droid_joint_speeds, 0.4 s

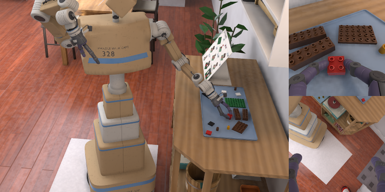R joints 150 28 -114 81 -84 63 122, 370 -194 1287, 2 40 -92, 92 36 18, 126, tips 0 -74 146, 0 74 147. L joints -9 30 15 90 2 -46 133, 397 629 806, 56 52 -64, 69 -73 1, 25, tips 0 20 145, 0 -22 146. Torso joints 528. Base. Camera 1832 -320 2058, -79 22 -57, 25 97 2

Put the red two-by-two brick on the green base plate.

[0.00, 0.00, 0.01, 0.01, 0.00, 0.00, 0.01, 0.00, 0.000, 0.000, 0.000, 0.000, 0.000, 0.000, -0.15, 0.03, 0.26, 0.29, -0.13, -0.27, 0.12, 0.92, 0.000, 0.000, 0.000, 0.000, 0.000, 0.000, 0.001, 0.000, 0.000, 0.000]
